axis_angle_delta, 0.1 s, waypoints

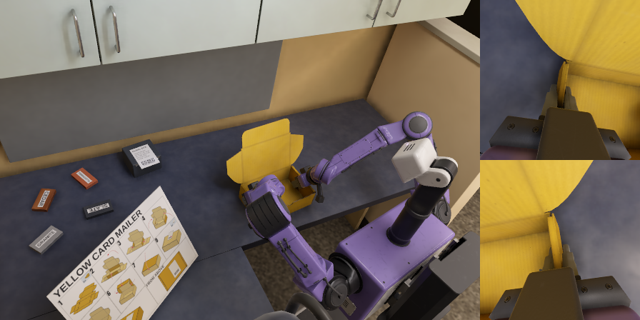R 500 -82 25, 53 -4 -85, -8 -100 0, 13. L 523 151 43, 51 -6 -86, -9 -100 2, 14. Base. Camera -154 815 1188, 53 -47 -71, -57 -81 11

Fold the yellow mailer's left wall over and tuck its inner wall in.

right position: 0.3 0.0 -0.3; rotation: -0.10 -0.99 -0.12 1.6; gripper: 0.4
left position: 0.2 0.2 -1.1; rotation: 0.51 -0.67 0.55 1.2; gripper: 0.8
base: 0.0 0.0 -0.1
